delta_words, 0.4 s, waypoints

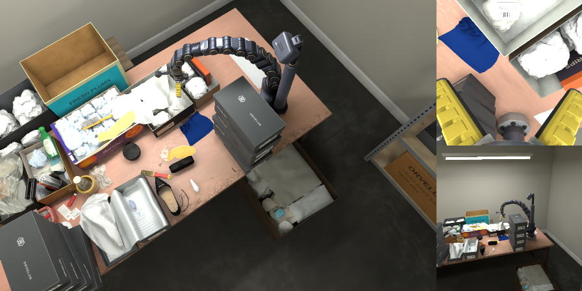R -224 1451 849, 0 100 -1, 9 1 100, 88. Camera 1721, -3 94 34, 100 3 0

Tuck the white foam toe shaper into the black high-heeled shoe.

R right 85 down 92 near 36 tipnear 3 ccw 26 tipleft 1 close 1
